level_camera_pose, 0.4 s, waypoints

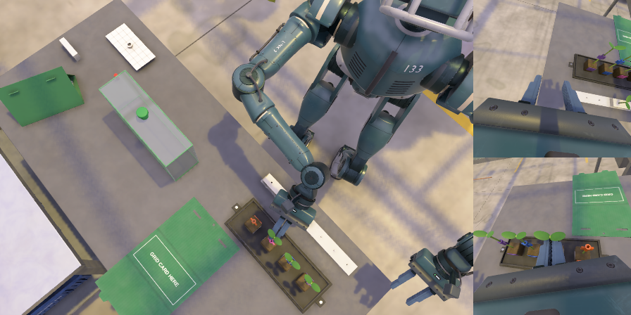R 101 1013 94, -45 61 -66, -83 -2 55, 3. L 420 993 -48, -54 70 -47, -66 -1 75, 42. Base. Camera 1160, 0 95 30, 100 0 0
R525753274455561434417498555003 L605748238446570453434499575042 B500500500

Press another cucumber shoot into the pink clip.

R525753272455561434416498555006
